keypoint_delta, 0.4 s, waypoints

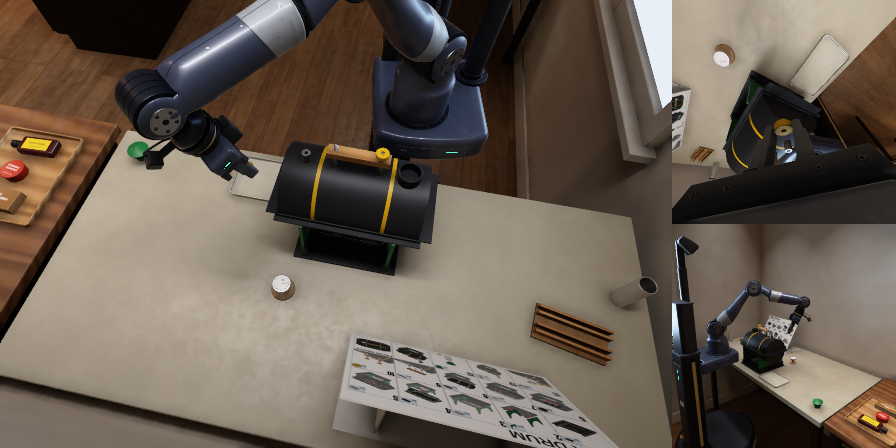R -157 571 423, 34 91 25, -61 1 79, 25. Base. Camera 1630, 1 88 47, 100 -1 0

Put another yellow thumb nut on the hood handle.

R592417501455503550474503498 B500500500
